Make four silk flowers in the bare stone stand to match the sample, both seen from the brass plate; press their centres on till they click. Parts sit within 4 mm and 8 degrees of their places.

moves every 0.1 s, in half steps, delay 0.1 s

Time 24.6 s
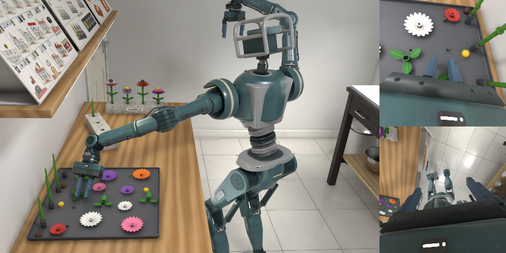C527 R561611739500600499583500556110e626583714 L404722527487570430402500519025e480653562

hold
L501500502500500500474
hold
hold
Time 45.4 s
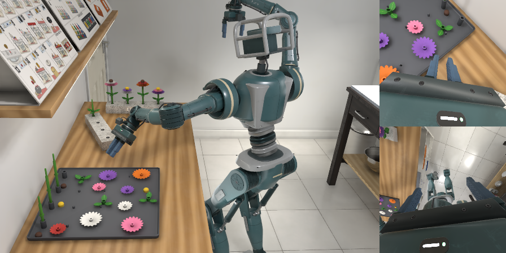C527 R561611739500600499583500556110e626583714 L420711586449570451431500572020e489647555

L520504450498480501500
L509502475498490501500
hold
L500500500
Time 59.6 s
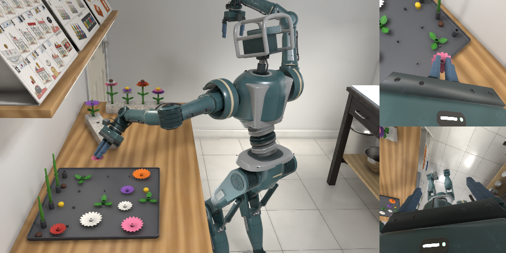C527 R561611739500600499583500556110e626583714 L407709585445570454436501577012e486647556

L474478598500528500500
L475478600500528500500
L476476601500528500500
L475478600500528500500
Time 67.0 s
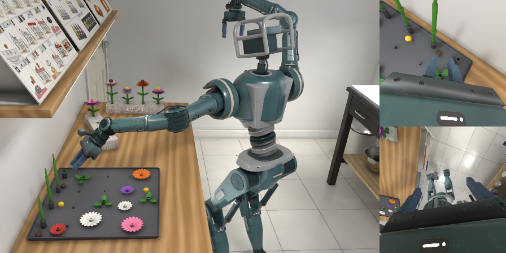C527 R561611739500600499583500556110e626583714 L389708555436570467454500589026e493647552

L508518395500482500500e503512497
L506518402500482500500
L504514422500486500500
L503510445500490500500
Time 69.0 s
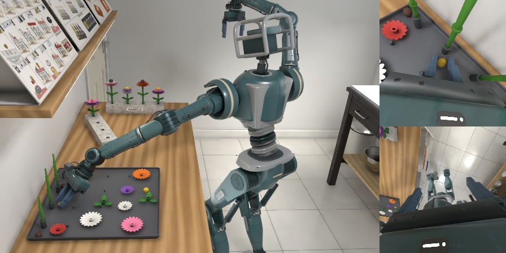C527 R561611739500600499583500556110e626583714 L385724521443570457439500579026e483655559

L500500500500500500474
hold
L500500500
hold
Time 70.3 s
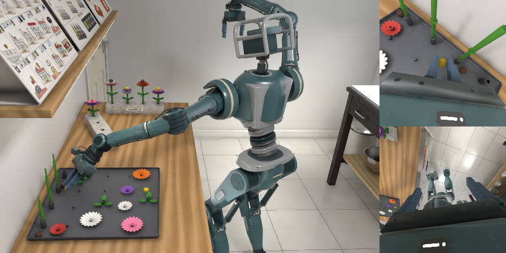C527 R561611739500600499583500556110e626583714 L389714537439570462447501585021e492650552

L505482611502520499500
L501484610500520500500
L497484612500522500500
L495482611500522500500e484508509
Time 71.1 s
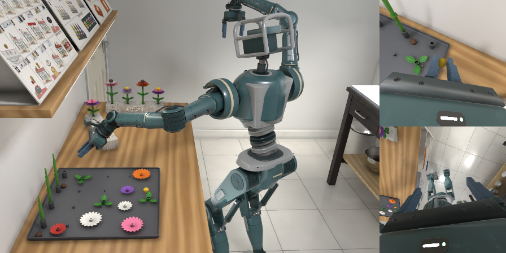C527 R561611739500600499583500556110e626583714 L389706584431570482476500597020e490648554

L489480609500522500500
L491480608502520499500
L492480610502520499500
L492480610500520500500
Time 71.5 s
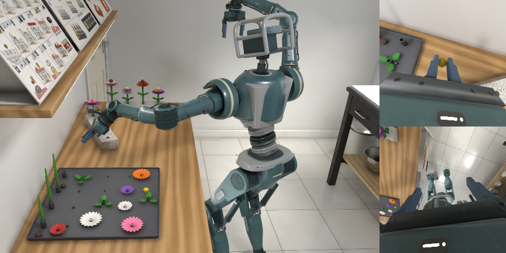C527 R561611739500600499583500556110e626583714 L387702608429570494491500600020e482649560

L492480610500520500500
L492480610501520502500
L492480610501522502500
L494480609500522500500
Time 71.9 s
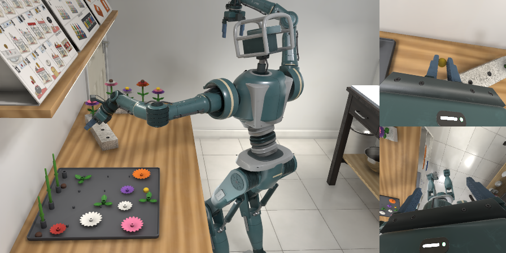C527 R561611739500600499583500556110e626583714 L386697631428570504506500600020e474651569

L493480607500520500500
L494480609500520500500
L495480611500520500500
L494480609500520500500
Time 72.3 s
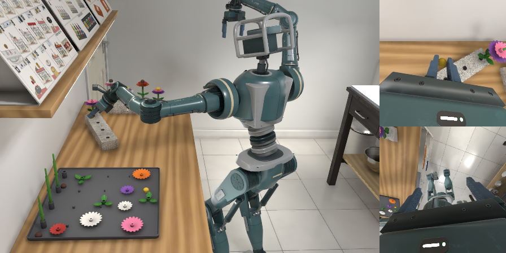C527 R561611739500600499583500556110e626583714 L385693655430570515522500598020e466654581

L494480609501520502500e471500571
L495478611501520502500e475494574
L494478609500520500500
L495480602500520500500
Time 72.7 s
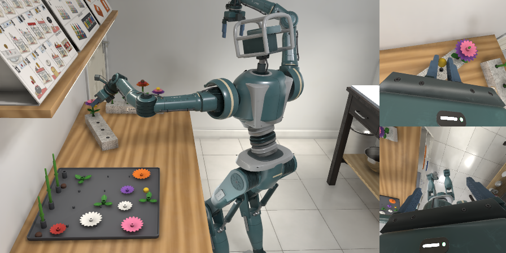C527 R561611739500600499583500556110e626583714 L384689678433570525536500593020e460654597

L496484582503516501500
L498490557503512501500
L499494529
L500498511500502500500
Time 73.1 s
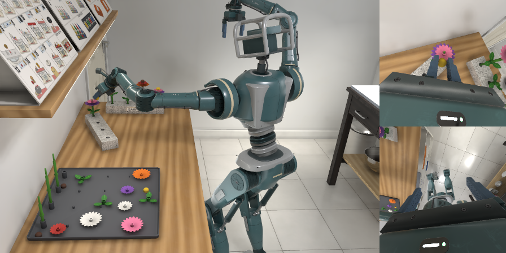C527 R561611739500600499583500556110e626583714 L383686694436570533546500589020e457654611

hold
hold
L483498507
L465498515
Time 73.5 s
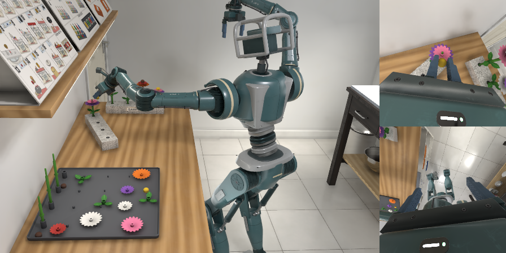C527 R561611739500600499583500556110e626583714 L383686695436570533546500589020e457654612

L463502520
L468508516
L482514508
L493518503
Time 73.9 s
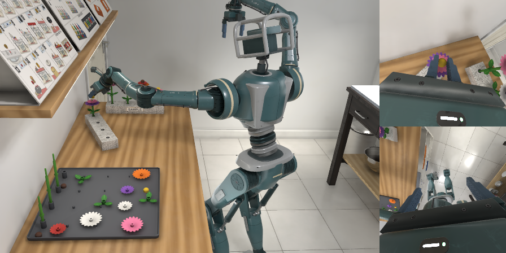C527 R561611739500600499583500556110e626583714 L375687698436570533546500589020e457654620

L498520501
L500522500
L502522499
L501518497
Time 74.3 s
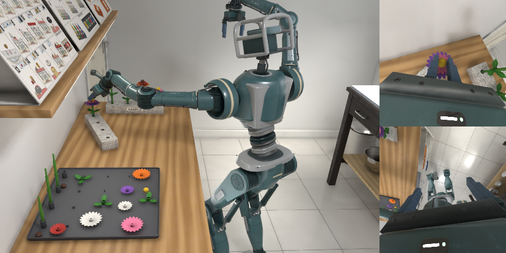C527 R561611739500600499583500556110e626583714 L375690699436569533546500589020e457656621

L499520498
hold
L499510498
L498502496
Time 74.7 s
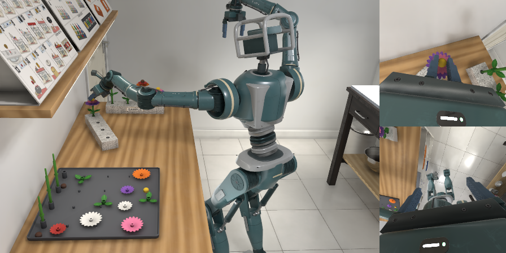C527 R561611739500600499583501556110e626583714 L375690699435568534546499589020e457656621

L497494499
L498486501
L500486500
hold
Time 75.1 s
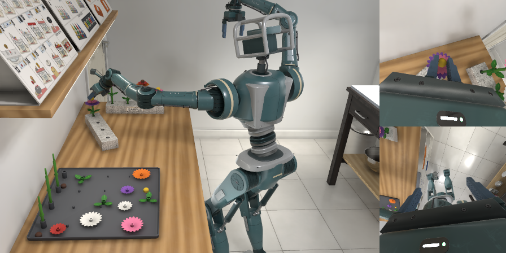C527 R561611739500600499583500556110e626583714 L375688699436570533546500589020e457655621

hold
L500500500
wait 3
L500498500
hold
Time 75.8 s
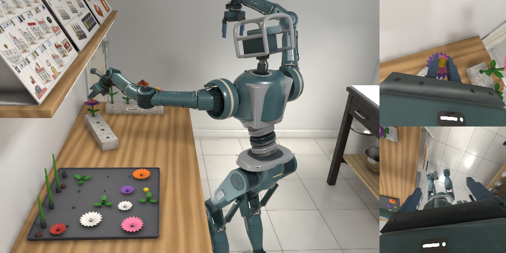C527 R561611739500600499583500556110e626583714 L375688698436570533546500589020e457655621

hold
hold
L500488500
L504476498
L517480493
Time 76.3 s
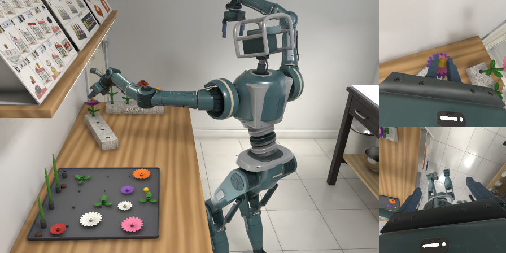C527 R561611739500600499583500556110e626583714 L375687698436570533546500589020e457655621

L529492486
L533502482
L533508482
L521506489
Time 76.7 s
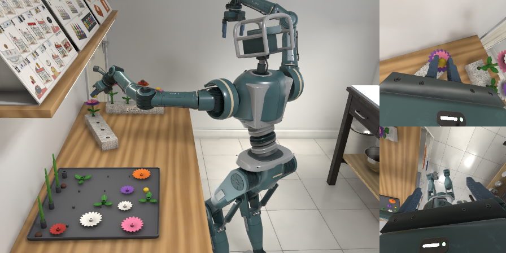C527 R561611739500600499583500556110e626583714 L380685696436569533546500589020e457654615

hold
hold
hold
L484498509
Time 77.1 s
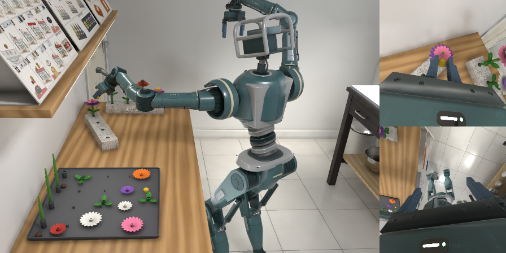C527 R561611739500600499583500556110e626583714 L383685694436570533546500589020e457654612

L468498516
L463502520
L468506516
L482510510
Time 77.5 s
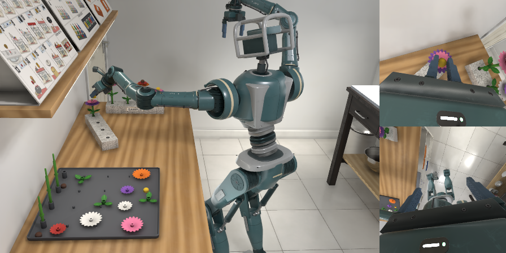C527 R561611739500600499583500556110e626583714 L378685697437570533546500589020e457654618

L494514502
L499516498
L499516498
L500510500
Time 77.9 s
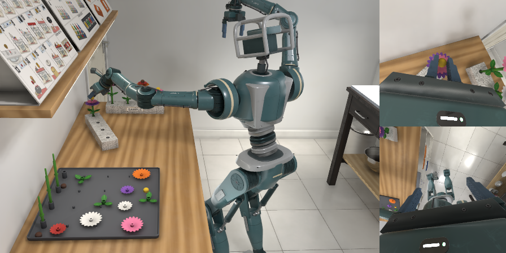C527 R561611739500600499583500556110e626583714 L375688698436570533546500589020e457655621

hold
hold
L500506500
L500512500
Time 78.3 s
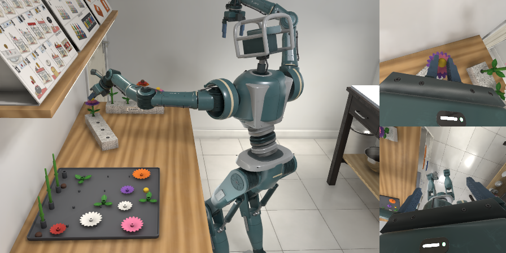C527 R561611739500600499583500556110e626583714 L375689698436570533546500589020e457656621

L500514500
L500516500
hold
hold
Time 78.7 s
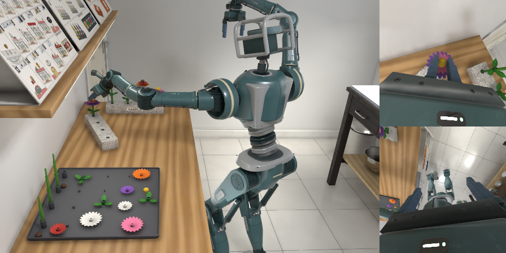C527 R561610739500600499583500556110e626583714 L375690698436569534546499589020e457656621

hold
L499508498
L499502498
L497500499
L498500501499500498510
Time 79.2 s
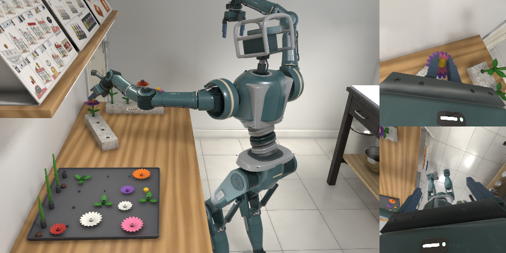C527 R561611739500600499583500556110e626583714 L375690698436569533546500589020e457656621

hold
hold
hold
L500498500
L500492500
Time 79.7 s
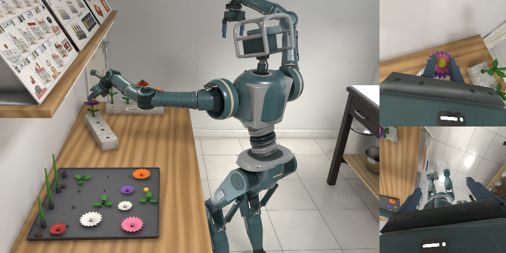C527 R561611739500600499583500556110e626583714 L375690698437570533546500589030e457656621

L502484499
L503480501
L500480500
L500488500
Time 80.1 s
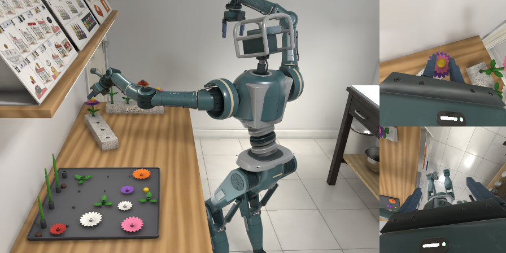C527 R561611739500600499583500556110e626583714 L376687698437570533546500589030e457655621

hold
hold
hold
L500500500500500500469
hold
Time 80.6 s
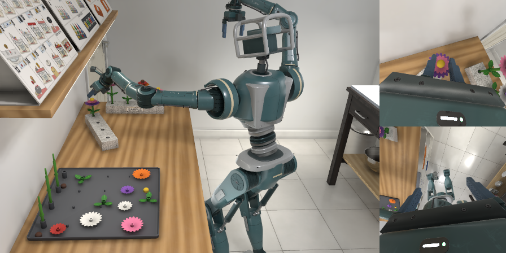C527 R561611739500600499583500556110e626583714 L376686698437570533546500589030e457654621

hold
hold
hold
hold
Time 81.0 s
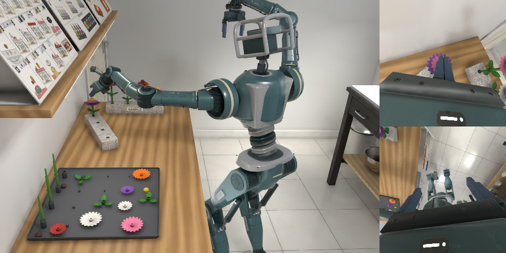C527 R561611739500600499583500556110e626583714 L376686698437570533546500589000e457654621

L498504501
L498510501
L500514500
L500516500
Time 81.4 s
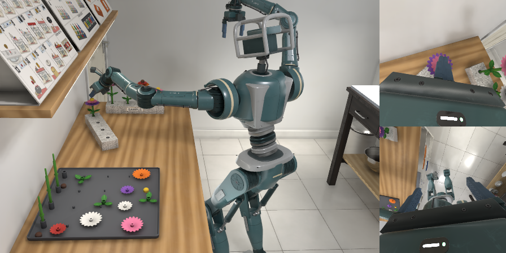C527 R561611739500600499583500556110e626583714 L375687698437570533546500589000e457655621

L500516500
L500522500
L499524498
hold
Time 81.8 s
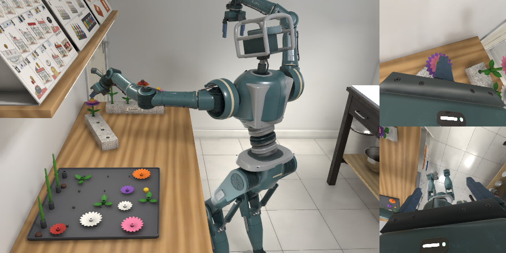C527 R562610739500600499583501556110e626583714 L376688699436569534546499589000e457656621

L498516496
L497508497
L497498497
L499490498
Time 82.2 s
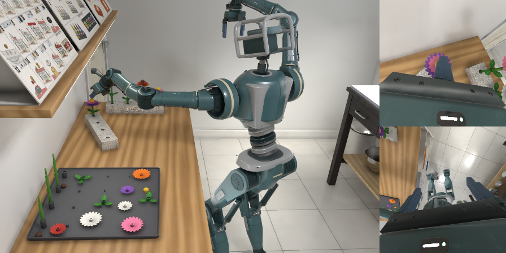C527 R561611739500600499583500556110e626583714 L375688699436569533546500589000e457656621

L500486500
hold
L500496500500500500531
hold
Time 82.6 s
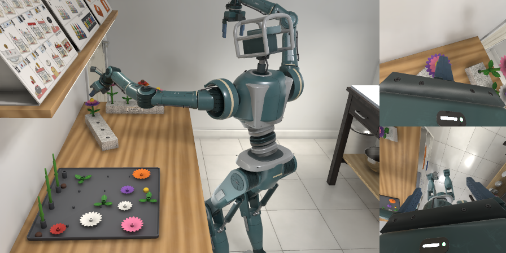C527 R561611739500600499583500556110e626583714 L375686698436570533546500589000e457655621

hold
hold
hold
hold
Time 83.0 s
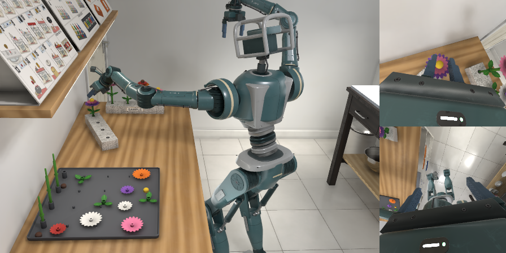C527 R561611739500600499583500556110e626583714 L375686698436570533546500589031e457655621

L500506500
L500514500e499496498
L500520500
L500520500
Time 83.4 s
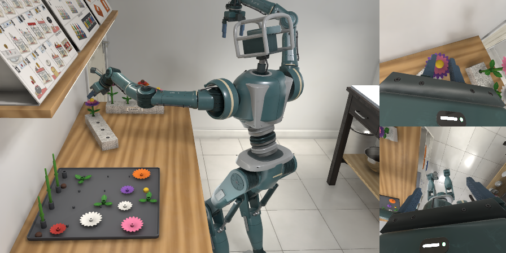C527 R561611739500600499583500556110e626583714 L375688698436570533546500589031e457654621

L500516500
L500508500
hold
hold
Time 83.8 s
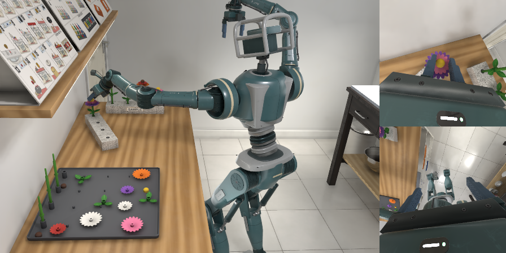C527 R561611739500600499583500556110e626583714 L375690698436570533546500589031e457655621

L500500500500500500469
hold
hold
hold
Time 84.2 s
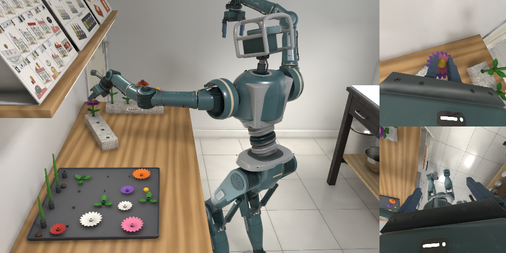C527 R561611739500600499583500556110e626583714 L375690698436570533546500589021e457655621

L500498500
L500490500
L500484500
L500488500
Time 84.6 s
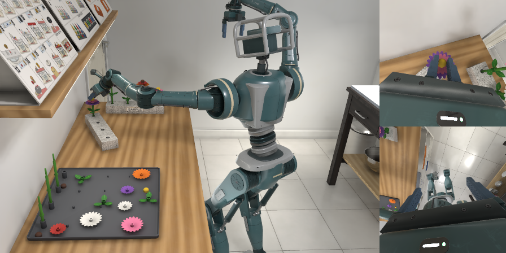C527 R561611739500600499583500556110e626583714 L375689698436570533546500589020e457655621

hold
hold
L500504500
L500510500
L500514500
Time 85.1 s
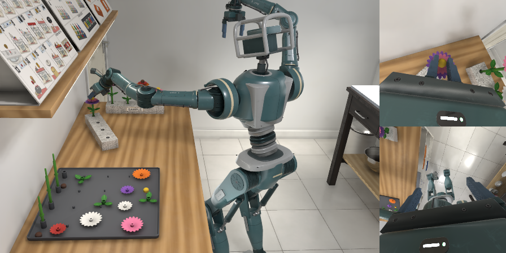C527 R561611739500600499583500556110e626583714 L375688698436570533546500589020e457654621

L500512500
L500506500
L500502500500500500510
hold
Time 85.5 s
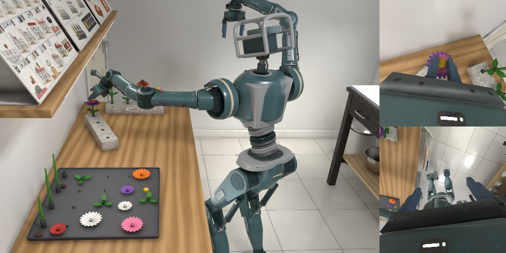C527 R561611739500600499583500556110e626583714 L375690698436570533546500589020e457655621

hold
hold
L502496499
L505484496
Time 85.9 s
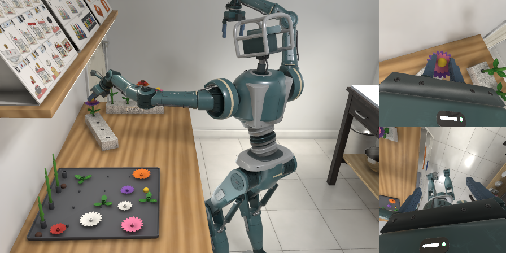C527 R561611739500600499583500556110e626583714 L375691698436570533546500589030e457655621

L507472491500498500500
L513468469500494500500
L517470443500490500500
L517478417499486498500
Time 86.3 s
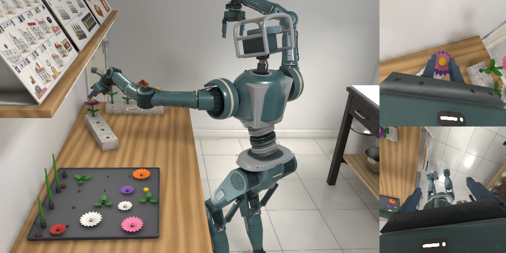C527 R561611739500600499583500556110e626583714 L377686696436570532544500590030e457654617

L515486402499484498500
L512494395499482498500
L511500391499480498500
L508504390499480498500
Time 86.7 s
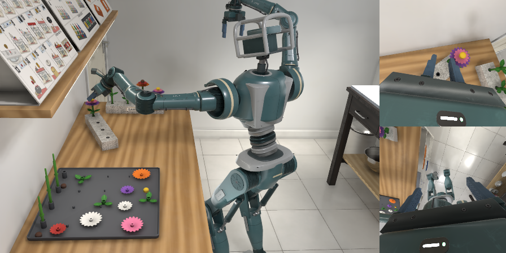C527 R561611739500600499583500556110e626583714 L380682676433570524534500594030e459653600

L508506390499482498497
L509506392498482496500
L507506393498480496500
L507506393499480498500
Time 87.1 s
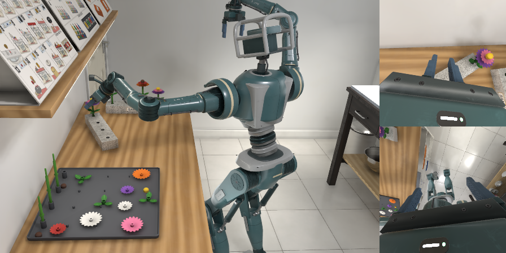C527 R561611739500600499583500556110e626583714 L382683652431571514520500598027e464653584

L507506393499482498500
L507506393499482498500
L506506391499480498500e537500448
L506506391499480498500e538502451
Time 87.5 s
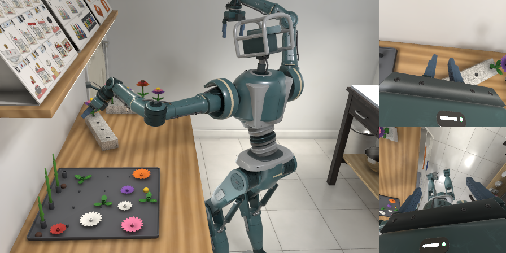C527 R561611739500600499583500556110e626583714 L383684629431572504506500600027e472652571

L504506392499482498500e538504456
L504506392501482497500
L504506392501480497500
L504506392499480498500
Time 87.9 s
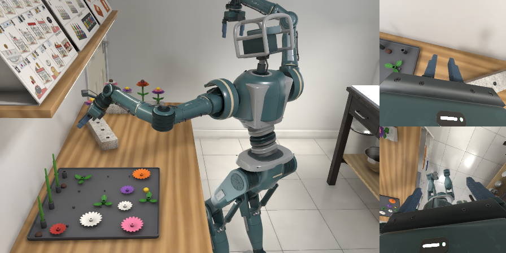C527 R561611739500600499583500556110e626583714 L384686606432573495492500600027e480652561

L506506391499482498500
L505506394499482498500e532504473
L504506392500480500500e526504480
L504506392500480500500e525504481
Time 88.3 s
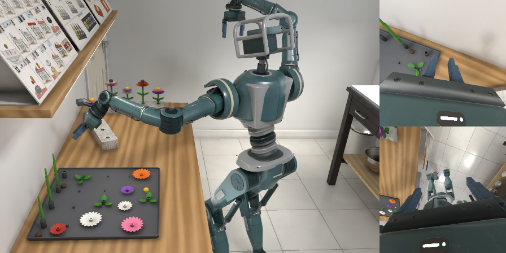C527 R561611739500600499583500556110e626583714 L385687582434574485478500598027e488652555

L504504392499482498500
L503504394501482497500
L504506401502482499500
L504504418500486500500
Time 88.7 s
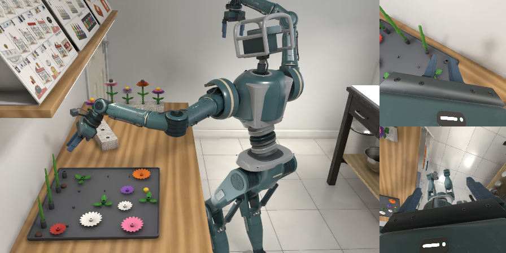C527 R561611739500600499583500556110e626583714 L385688559438575477465500594027e492652552

L503502445500490500500
L501500471
L501500491
hold
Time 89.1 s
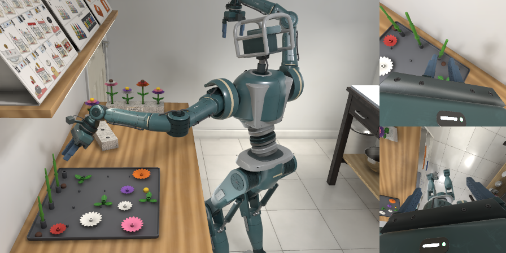C527 R561611739500600499583500556110e626583714 L386689546440575472457499590027e494651551

hold
L487518495
L476536489e479512511
L469548487e470512517
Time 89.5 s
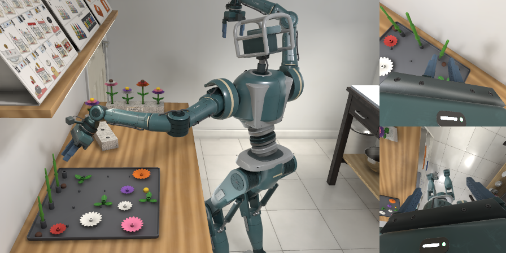C527 R561611739500600499583500556110e626583714 L385690546440575472457500590027e493652551

L468548485497500499500e468508522
L470538486e470508526
L476526490500500500500
L487512495
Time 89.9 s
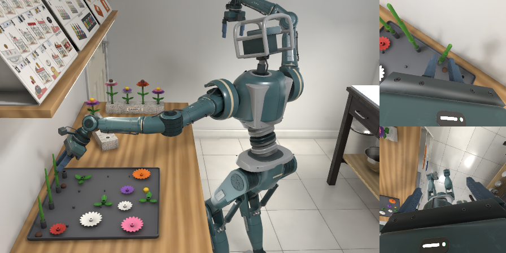C527 R561611739500600499583500556110e626583714 L378700543440575471457501590027e487654556

L497504497
hold
L500500500500500500472
hold
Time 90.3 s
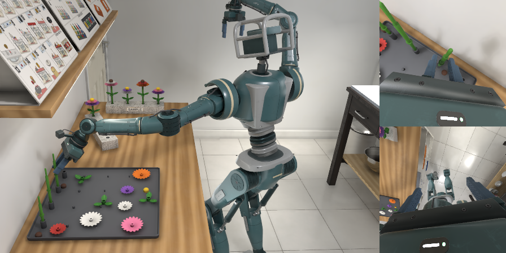C527 R561611739500600499583500556110e626583714 L377701542440575471457500590027e485654557

hold
hold
hold
hold
